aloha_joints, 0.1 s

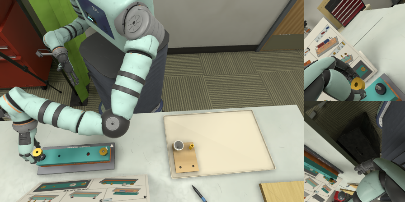R joints -9 18 -21 135 -138 75 -52, 308 -19 133, 44 87 25, -21 36 -91, 81, tips 13 -10 103, 18 89 104, 3 90 105. L joints 63 39 -50 96 83 -143 158, 566 191 139, 3 1 -100, -63 -78 -2, 23, tips 12 -21 104, 17 -56 105, 3 -57 105. Torso joints 219. Base. Camera 417 578 792, -38 -33 -87, -69 72 3
[1.100, 0.675, -0.873, 1.677, 1.452, -2.489, 2.752, 0.28, 0.012, -0.021, 0.104, 0.017, -0.056, 0.105, 0.003, -0.057, 0.105, -0.155, 0.311, -0.366, 2.349, -2.407, 1.307, -0.907, 1.00, 0.013, -0.010, 0.103, 0.018, 0.089, 0.104, 0.003, 0.090, 0.105, 0.219, 0.000, 0.000, 0.000]

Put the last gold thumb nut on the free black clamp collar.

[1.088, 0.596, -0.876, 1.577, 1.316, -2.398, 2.680, 0.10, 0.013, -0.032, 0.102, 0.017, -0.049, 0.103, 0.003, -0.054, 0.104, -0.157, 0.311, -0.367, 2.345, -2.404, 1.305, -0.911, 1.00, 0.013, -0.010, 0.103, 0.018, 0.089, 0.104, 0.003, 0.090, 0.105, 0.220, 0.000, 0.000, 0.000]
